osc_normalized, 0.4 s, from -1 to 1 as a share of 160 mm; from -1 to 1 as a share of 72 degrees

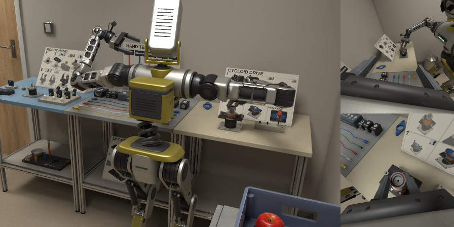R 406 -263 132, 46 47 -75, 72 -69 1, 41. L 340 291 404, 19 -94 -28, -90 -6 -43, 110. Base. Camera -1310 -551 704, 88 33 -35, 36 -93 3

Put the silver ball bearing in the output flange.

[0.003, -0.010, -0.004, 0.000, 0.000, 0.000, 0.44, 0.000, 0.000, 0.000, 0.000, 0.000, 0.000, -1.00, 0.000, 0.000, 0.000]
